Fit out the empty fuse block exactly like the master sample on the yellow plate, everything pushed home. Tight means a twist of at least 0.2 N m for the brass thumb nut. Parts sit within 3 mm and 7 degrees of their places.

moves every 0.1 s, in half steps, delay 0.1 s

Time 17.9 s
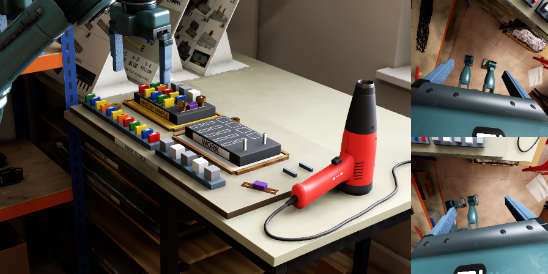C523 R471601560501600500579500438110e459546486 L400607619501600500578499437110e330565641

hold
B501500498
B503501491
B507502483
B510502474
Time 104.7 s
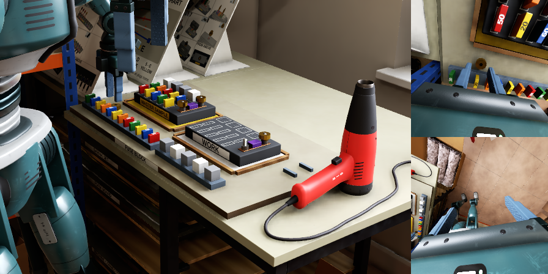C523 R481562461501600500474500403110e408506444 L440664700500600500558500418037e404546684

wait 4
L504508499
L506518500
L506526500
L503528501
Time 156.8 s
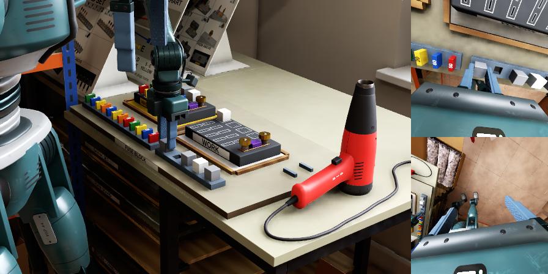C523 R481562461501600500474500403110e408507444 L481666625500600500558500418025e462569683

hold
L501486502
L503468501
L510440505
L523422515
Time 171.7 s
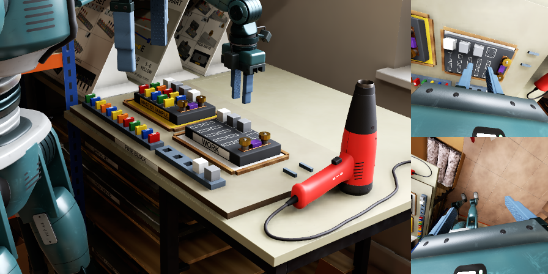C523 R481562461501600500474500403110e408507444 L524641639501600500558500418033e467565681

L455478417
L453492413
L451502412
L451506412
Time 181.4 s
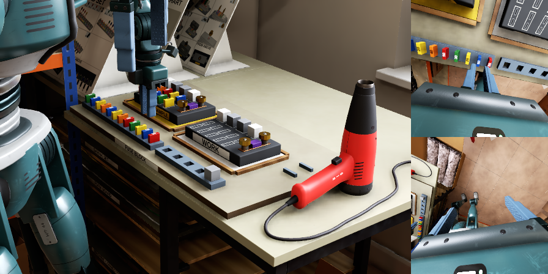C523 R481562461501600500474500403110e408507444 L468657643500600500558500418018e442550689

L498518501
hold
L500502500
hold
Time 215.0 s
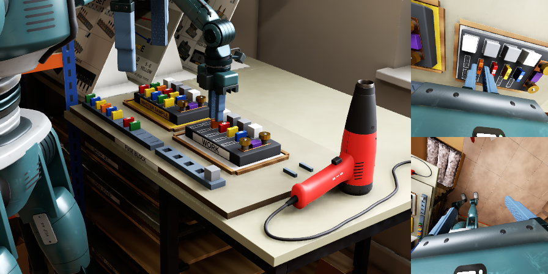C523 R481562461501600500474500403110e408507444 L510657649500600500558500418015e460562684

L453414505
L430428508
L410450511
L400472513e400468507
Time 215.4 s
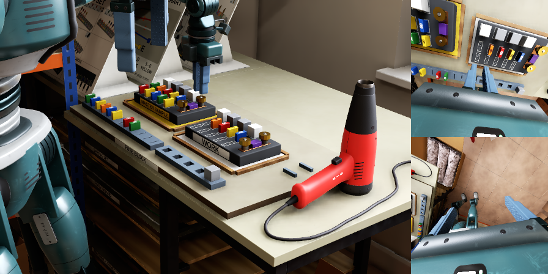C523 R481562461501600500474500403110e408507444 L495639651501600500558500418015e439554689

L392490514e394472498
L394504513
L395518513
L406536511e439470485
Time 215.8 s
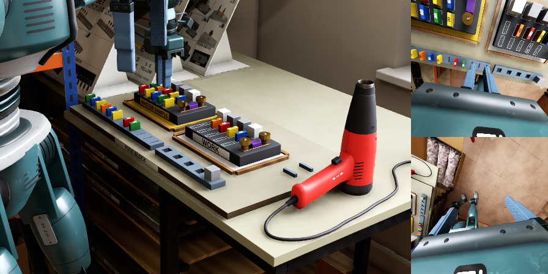C523 R481562461501600500474500403110e408507444 L472639654501600501557500418018e417546687

L424560510e472492494
L445576508e508508503
L470574505e530522510
L486560503
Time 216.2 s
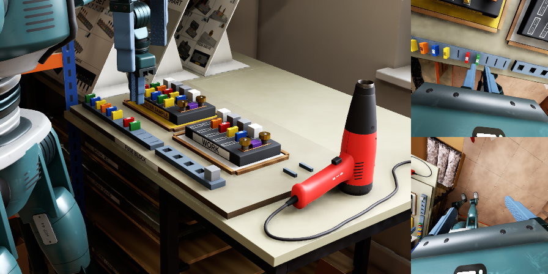C523 R481562461501600500474500403110e408507444 L459654655500600500557500418018e417547688

L496540501
L497524499e526508505
Le518500502
L500502500
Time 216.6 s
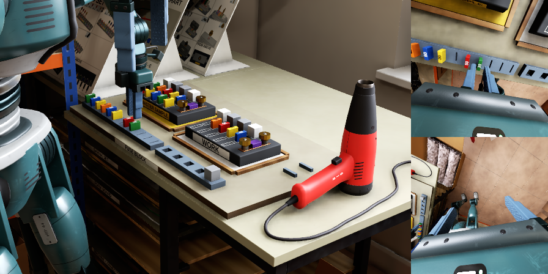C523 R481562461501600500474500403110e408507444 L458660655500600500558500418018e422550689

hold
hold
hold
L500510500
L500520500e523506504
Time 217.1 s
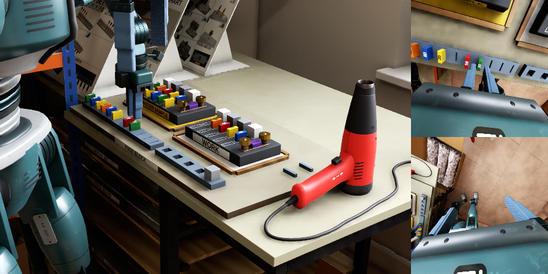C523 R481562461501600500474500403110e408507444 L458661655500600500558500418018e423550689

L501526502e540504504
L500530500e546506504
L502522499e537508501
L500514500
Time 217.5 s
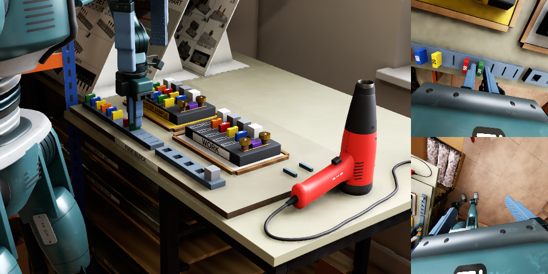C523 R481562461501600500474500403110e408507444 L459667655500600500557500418018e432551690

hold
hold
hold
L501500497500500500482
hold
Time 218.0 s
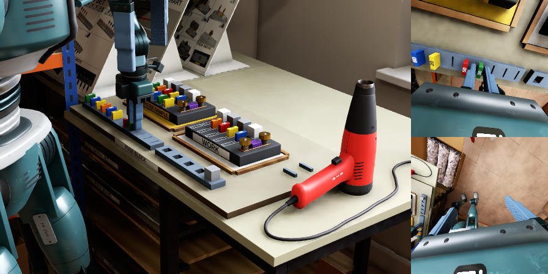C523 R481562461501600500474500403110e408507444 L459668656500600500558500418018e433552690

L500500500
hold
hold
hold
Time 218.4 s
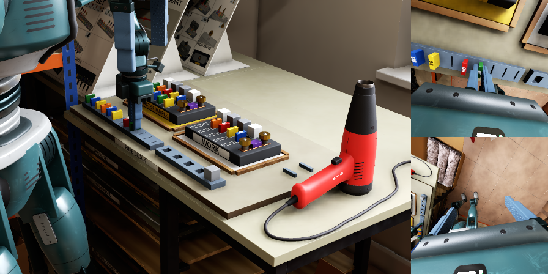C523 R481562461501600500474500403110e408507444 L459668655500600500558500418008e433552690

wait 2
L500486500
L502468499
L519450499
L542440499
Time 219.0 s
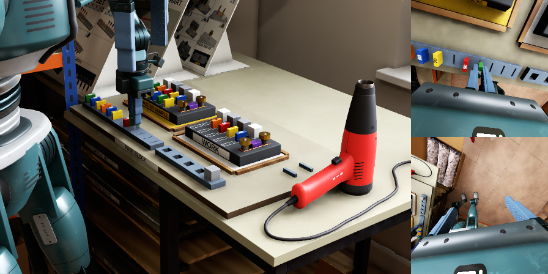C523 R481562461501600500474500403110e408507444 L461661656500600500558500418008e428548689

L571458500
L597484501
L609500499
L609502499
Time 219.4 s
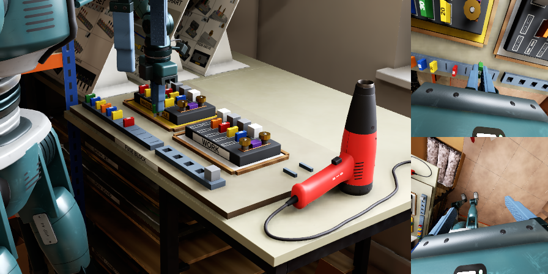C523 R481562461501600500474500403110e408507444 L479655656500600500558500418008e436551689

L605500500
L597500501
L586502501
L566506500
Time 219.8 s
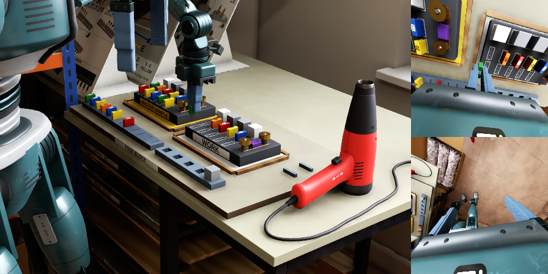C523 R481562461501600500474500403110e408507444 L499655656500600500558500418008e447556688

L536512499
L511516500
L501512502
hold
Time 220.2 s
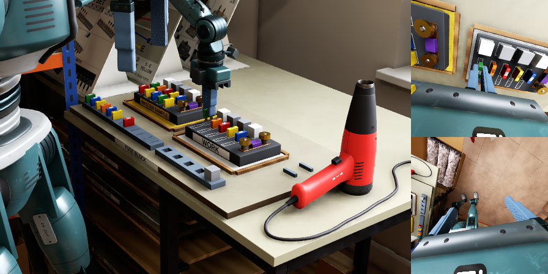C523 R481562461501600500474500403110e408507444 L506658656500600500558500418008e454560686

hold
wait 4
L500502500
L500506500
L498510501
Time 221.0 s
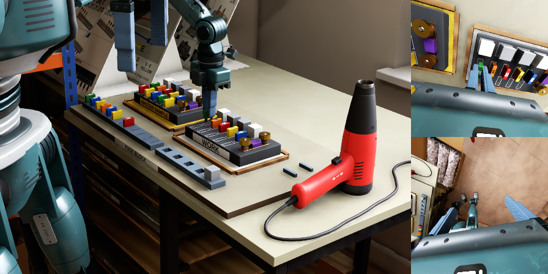C523 R481562461501600500474500403110e408507444 L506659656500600500558500418008e454560686

L499510503
L501510502
L500512500
L500516500
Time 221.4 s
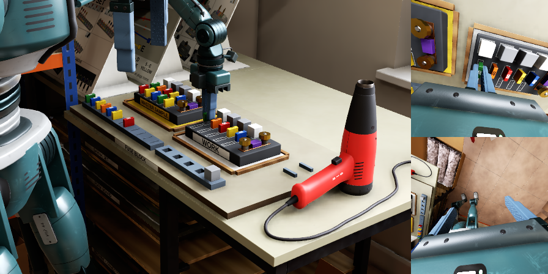C523 R481562461501600500474500403110e408507444 L506660656500600500558500418008e455561686

L500516500
L498518501
L498522501
L498522501
